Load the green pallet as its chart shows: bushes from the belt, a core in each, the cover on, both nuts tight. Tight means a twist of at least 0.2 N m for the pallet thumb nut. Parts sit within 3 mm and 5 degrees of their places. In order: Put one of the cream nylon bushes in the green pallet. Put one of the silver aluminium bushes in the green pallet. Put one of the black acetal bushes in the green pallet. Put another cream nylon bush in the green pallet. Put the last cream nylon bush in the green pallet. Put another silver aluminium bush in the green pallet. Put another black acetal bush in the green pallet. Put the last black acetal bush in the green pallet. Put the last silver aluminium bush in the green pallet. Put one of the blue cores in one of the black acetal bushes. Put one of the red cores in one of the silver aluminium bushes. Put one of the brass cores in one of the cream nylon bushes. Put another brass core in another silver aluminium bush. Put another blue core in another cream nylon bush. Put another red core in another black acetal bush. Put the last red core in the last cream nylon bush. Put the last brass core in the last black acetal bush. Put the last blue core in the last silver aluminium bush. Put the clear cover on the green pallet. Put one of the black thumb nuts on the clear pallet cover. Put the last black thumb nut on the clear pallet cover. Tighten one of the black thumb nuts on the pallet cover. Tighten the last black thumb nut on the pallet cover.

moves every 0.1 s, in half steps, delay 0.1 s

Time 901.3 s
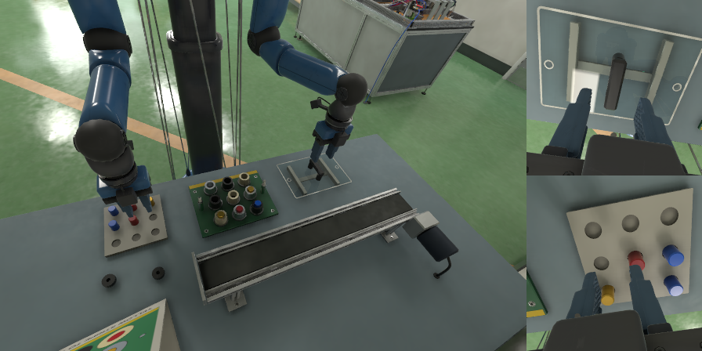C550 R432637325501600500408501461032e416569403 L563627380500600501408500461047e511568440

R427510472
R449508479
R474506489
hold
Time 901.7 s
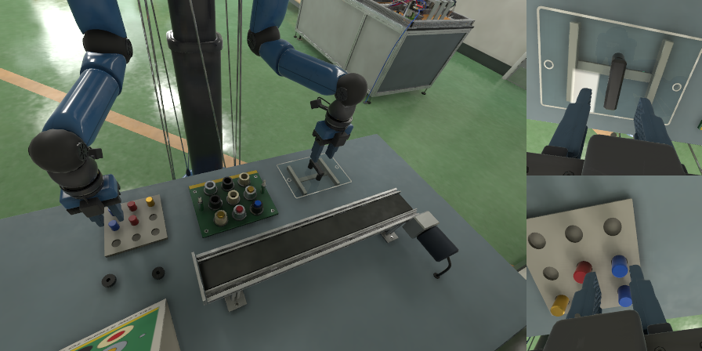C550 R423638322501600500408501461032e416569401 L563627379500600501408501461047e511568440

R498498500
R500498500
R500502500
R498516502
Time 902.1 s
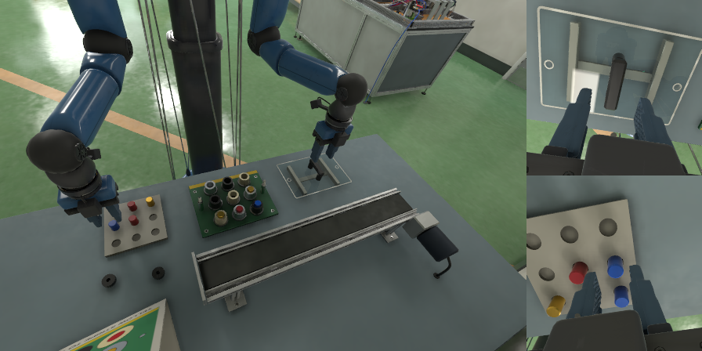C550 R423638322500600500408500461032e416569401 L563627380500600501408500461047e511568440

R498530502
R498530502
R500522500
R500512502
